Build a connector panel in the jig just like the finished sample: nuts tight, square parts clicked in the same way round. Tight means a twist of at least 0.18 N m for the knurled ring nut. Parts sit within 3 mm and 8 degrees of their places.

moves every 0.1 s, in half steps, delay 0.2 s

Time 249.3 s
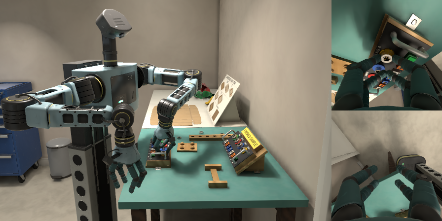C515 R470609449500600500414500551038t518473631i519527631m481526631r481474631e393549450 L494623551489595530405500467019t519517630i519482631m481493627r481505627e533552601

L514502497502644498500t500490497i500517493m500503499r500497499
L512502493500642500500t500491497i500516494m500502499r500498499
L510502490500642500500t500492498i500515495m500501500r500499500
L508502488500644500500i500514495
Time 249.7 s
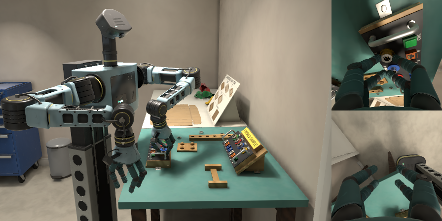C515 R470609449500600500414500551038t518473631i519527631m481526631r481474631e393549450 L498623550515595529411500546019t519518630i519483631m481493627r481505627e531549595

L504502488500644498500m500501500r500500499
L501502488500642498500t500494499i500510497m500501500r500500499
L499502488500632498500t500498500i500504499m500501500r500499500
L498502490500616500500t500501500i500499500m500499500r500501500
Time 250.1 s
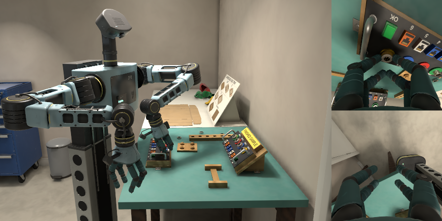C515 R470609449500600500414500551038t518473631i519527631m481526631r481474631e393549450 L500623548531595509472500596019t519518631i519482631m481492628r481506627e531543595

L496502494500580500500t500503500i500497500m500497500r500503501
Lt500505500i500495500m500494500r500505501
Lt500506500i500495499m500490502r500511502
Lt499506500i500495499m500490502r500512502
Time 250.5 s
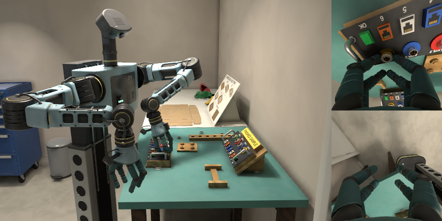C515 R470609449500600500414500551038t518473631i519527631m481526631r481474631e393549450 L500623545531594488537499593022t519519631i519481632m481491628r481507627e532538600

Li500497499m500491502r500511502
Lt500499500i500499500m500494502r500507502
L500498504498482500500i500501500
L502496508498450500500t500497500m500498501r500502501
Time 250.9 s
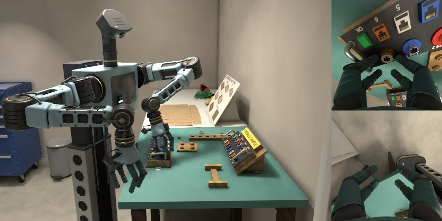C515 R470609449500600500414500551038t518473631i519527631m481526631r481474631e393549450 L499623545530594486544499590034t519526631i519476631m481481630r481518630e533538600

L501496512500414500500
L499496514500386500500m500499500r500501500
L497498516500368500500
L495498516500362500500
